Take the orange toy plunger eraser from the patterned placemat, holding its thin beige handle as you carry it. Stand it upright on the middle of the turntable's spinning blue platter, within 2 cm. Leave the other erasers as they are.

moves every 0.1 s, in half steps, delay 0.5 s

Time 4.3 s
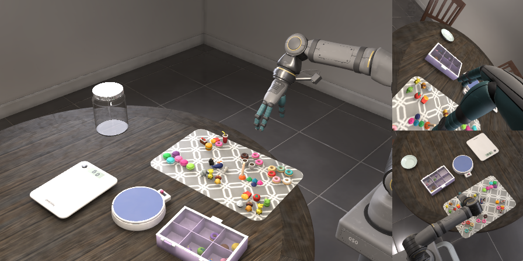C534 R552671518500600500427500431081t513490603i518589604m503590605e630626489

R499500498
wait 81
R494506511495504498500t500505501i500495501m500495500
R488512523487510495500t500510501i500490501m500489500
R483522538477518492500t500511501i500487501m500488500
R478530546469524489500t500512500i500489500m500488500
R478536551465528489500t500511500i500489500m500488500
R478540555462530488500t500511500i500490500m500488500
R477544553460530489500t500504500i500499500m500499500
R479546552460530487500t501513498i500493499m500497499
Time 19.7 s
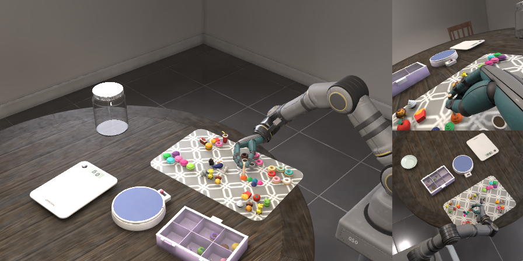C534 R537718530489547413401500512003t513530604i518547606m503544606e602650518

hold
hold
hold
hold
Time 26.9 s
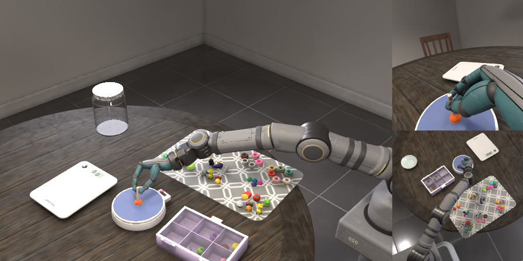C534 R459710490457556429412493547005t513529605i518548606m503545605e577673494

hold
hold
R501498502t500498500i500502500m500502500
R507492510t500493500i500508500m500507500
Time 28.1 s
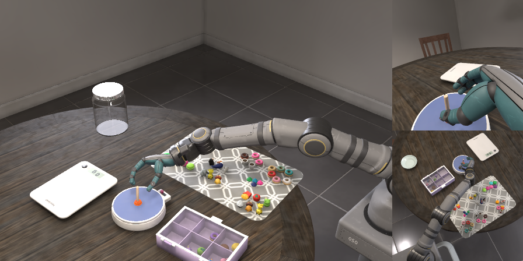C534 R461707494457556429412493548045t513511605i518569606m503568606e578670496

R508484514
hold
R500498500
hold
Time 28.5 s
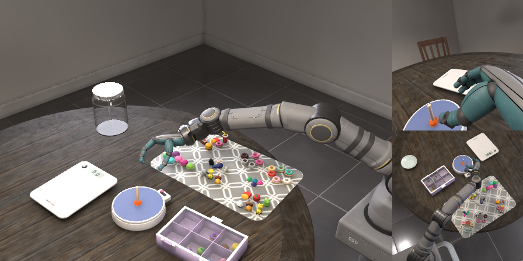C534 R468697506457556429412493548049t513508605i518570606m503570606e583661500

hold
hold
hold
hold
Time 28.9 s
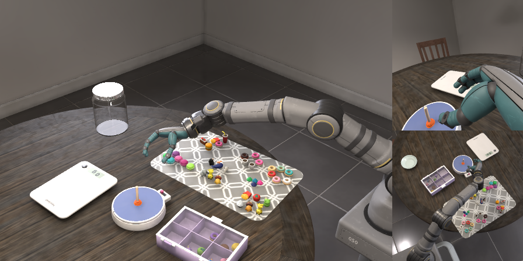C534 R470694508457556429412493548049t513508605i518570606m503570606e585659501

hold
hold
hold
hold
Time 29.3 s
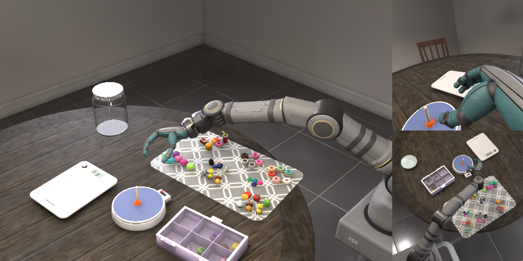C534 R470694508457556429412493547049t513508605i518570606m503570606e585659501

hold
hold
hold
hold
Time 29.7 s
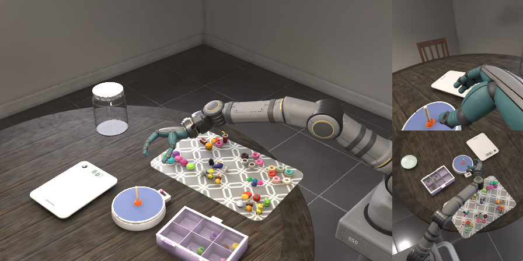C534 R470694508457556429412493547049t513508605i518570606m503570606e585659501

hold
hold
hold
hold
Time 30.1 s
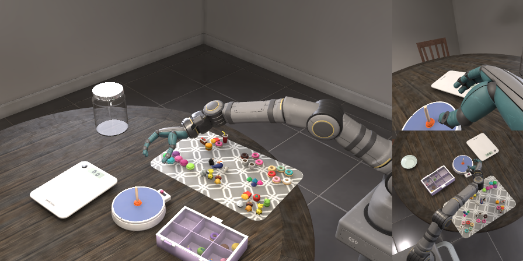C534 R470695508457556429412493547049t513508605i518570606m503570606e585659501

hold
hold
hold
hold
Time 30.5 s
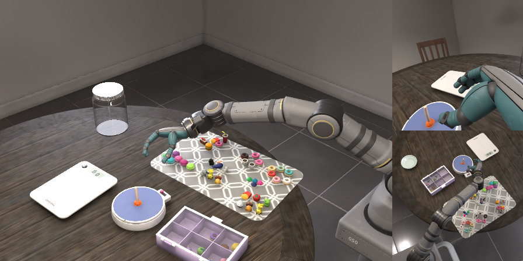C534 R470695508457556429412493547049t513508605i518570606m503570606e585659501

hold
hold
hold
hold
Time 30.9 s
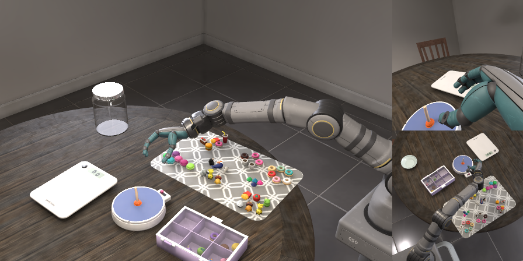C534 R470695508457556429412493547049t513508605i518570606m503570606e585659501

hold
hold
hold
hold
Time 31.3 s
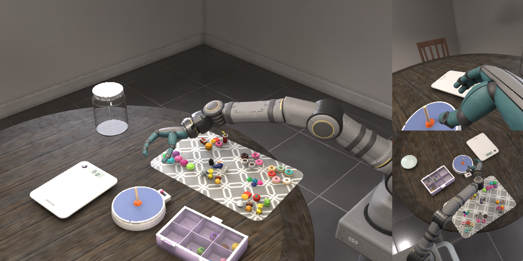C534 R470695508457556429412493547049t513508605i518570606m503570606e585659501

done
